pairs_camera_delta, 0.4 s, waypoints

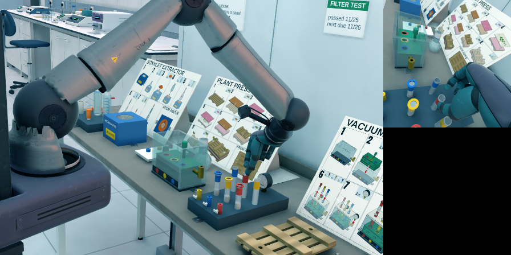R 151 105 1185, -32 88 35, 1 -37 93, 14, tips 15 26 125, 15 67 125, 7 44 74, -10 40 66, -22 39 59. Base. Camera 1340, 7 -95 -29

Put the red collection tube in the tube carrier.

position x=-1 y=+20 z=+6 rotation rx=+0.0 ry=+0.0 rz=-0.1 grip=+1 thumb thumb_x=+0 thumb_y=+0 thumb_z=+0 index index_x=-1 index_y=+0 index_z=+0 ring ring_x=+0 ring_y=+0 ring_z=+0 little little_x=+0 little_y=+0 little_z=+0 | base forward=+0 left=+0 turn_left=+0.0
